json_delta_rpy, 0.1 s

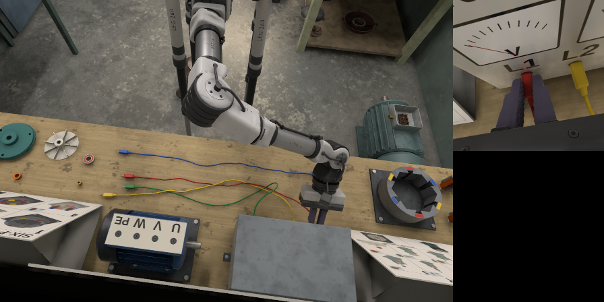R 757 370 53, 69 0 -73, 0 -100 -1, 12. Camera 966 106 854, -46 -2 -89, -12 99 4

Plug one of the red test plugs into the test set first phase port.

{"arm": {"position": {"x": 0.1, "y": 0.0, "z": 0.0}, "grip": 0.23}}
